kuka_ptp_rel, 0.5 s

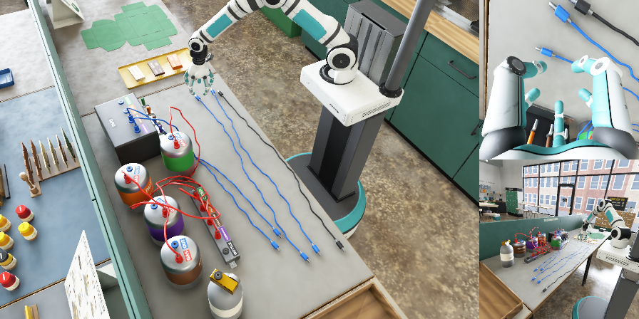R joints 42 46 89 1 41 -107, 521 -410 120, 6 -4 -100, 42 91 -1, 75, tips 0 -45 147, 43 -14 146, 27 37 146, -27 37 146, -43 -14 147. Torso joints 747. Base. Camera 1008 910 1285, -30 -56 -78, -88 47 0

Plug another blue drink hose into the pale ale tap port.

PTP_REL {A1 0.27, A2 5.34, A3 -4.78, A4 -0.77, A5 3.30, A6 -5.70}
GRIP(74.8)
